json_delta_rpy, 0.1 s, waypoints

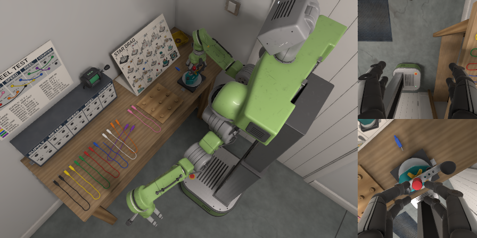R 449 -209 126, 0 0 -100, -53 -85 0, 28, tips 19 -22 147, 18 22 146, -18 21 147, -18 -22 146. L 151 567 152, 1 -1 -100, 100 0 1, 126, tips 18 74 147, 18 -74 147, -18 -74 147, -18 74 147. Base. Camera -26 639 1309, 26 -39 -88, -79 -62 4

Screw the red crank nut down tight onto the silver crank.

{"right": {"position": {"x": -3.3, "y": -10.1, "z": 0.2}, "rotation": {"roll": -0.1, "pitch": -0.4, "yaw": 34.3}, "grip": 0.12, "thumb": {"thumb_x": 0.0, "thumb_y": 7.8, "thumb_z": 0.0}, "index": {"index_x": 0.0, "index_y": -4.8, "index_z": 0.1}, "middle": {"middle_x": 0.0, "middle_y": -6.4, "middle_z": 0.0}, "ring": {"ring_x": 0.0, "ring_y": 4.0, "ring_z": 0.0}}, "left": {"position": {"x": 0.1, "y": -0.3, "z": 0.2}, "rotation": {"roll": 0.2, "pitch": 0.5, "yaw": -0.6}}, "base": {"forward": 0.5, "left": -0.3, "turn_left": 0.0}}
